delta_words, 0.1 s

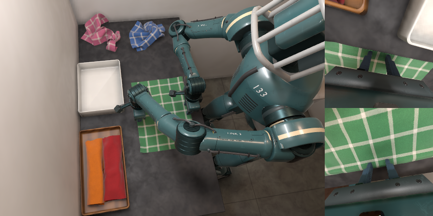R 180 1049 484, 0 100 0, -18 0 98, 37. L -44 1049 444, 0 100 0, -17 0 98, 38. Camera 1063, 5 91 42, 100 -6 0

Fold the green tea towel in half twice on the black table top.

R down 3 close 4 L down 4 close 6
